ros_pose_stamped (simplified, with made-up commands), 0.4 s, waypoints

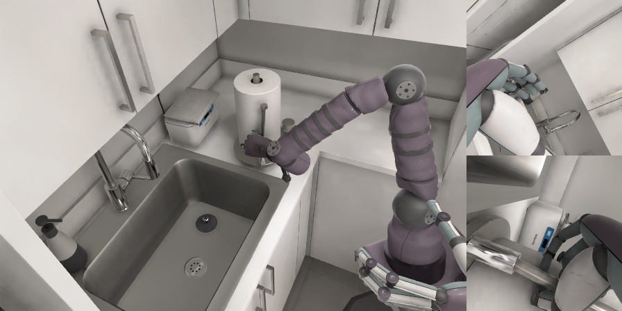R 360 -652 106, -30 -89 -34, 95 -32 0, 0, tips 17 37 117, 20 51 120, 7 39 61, -9 37 55, -23 37 50. L 384 46 513, 21 -98 0, -97 -21 16, 114, tips 15 24 137, 21 -109 141, 4 -109 141, -13 -110 136, -28 -111 118. Camera 663 266 975, -16 -70 -70, -95 31 -9
right_pose: {position: {x: 0.3598, y: -0.6516, z: 0.1063}, orientation: {x: 0.666, y: 0.477, z: -0.466, w: 0.334}}
right_gripper: {position: 0.0000}
right_thumb: {thumb_x: 0.0172, thumb_y: 0.0366, thumb_z: 0.1170}
right_index: {index_x: 0.0199, index_y: 0.0506, index_z: 0.1198}
right_middle: {middle_x: 0.0071, middle_y: 0.0395, middle_z: 0.0614}
right_ring: {ring_x: -0.0094, ring_y: 0.0372, ring_z: 0.0549}
right_little: {little_x: -0.0234, little_y: 0.0368, little_z: 0.0498}
left_pose: {position: {x: 0.3839, y: 0.0462, z: 0.5135}, orientation: {x: 0.582, y: -0.399, z: 0.515, w: 0.487}}
left_gripper: {position: 0.1142}
left_thumb: {thumb_x: 0.0150, thumb_y: 0.0244, thumb_z: 0.1374}
left_index: {index_x: 0.0211, index_y: -0.1093, index_z: 0.1406}
left_middle: {middle_x: 0.0040, middle_y: -0.1093, middle_z: 0.1405}
left_ring: {ring_x: -0.0126, ring_y: -0.1100, ring_z: 0.1359}
left_little: {little_x: -0.0280, little_y: -0.1111, little_z: 0.1181}

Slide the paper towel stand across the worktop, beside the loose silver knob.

right_pose: {position: {x: 0.3061, y: -0.6321, z: 0.1046}, orientation: {x: 0.598, y: 0.560, z: -0.420, w: 0.391}}
right_gripper: {position: 0.0006}
right_thumb: {thumb_x: 0.0185, thumb_y: 0.0490, thumb_z: 0.1130}
right_index: {index_x: 0.0209, index_y: 0.0375, index_z: 0.1128}
right_middle: {middle_x: 0.0071, middle_y: 0.0381, middle_z: 0.0655}
right_ring: {ring_x: -0.0094, ring_y: 0.0369, ring_z: 0.0563}
right_little: {little_x: -0.0234, little_y: 0.0357, little_z: 0.0515}
left_pose: {position: {x: 0.3831, y: 0.0459, z: 0.5138}, orientation: {x: 0.583, y: -0.398, z: 0.516, w: 0.486}}
